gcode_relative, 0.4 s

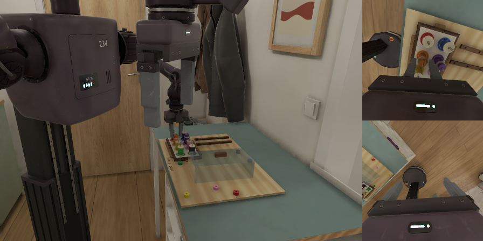R 465 -212 451, 0 0 -100, 0 -100 0, 110. L 154 492 81, 0 0 -100, 71 71 0, 33. Base. Camera 623 -545 559, -37 87 -34, 92 40 1

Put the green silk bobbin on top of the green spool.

T1 G91 G1 X-0.3 Y-0.3 Z0.1
T2 G91 G1 X5.9 Y-11.6 Z40.5 A0.0 B0.0 C-1.5 S33.1
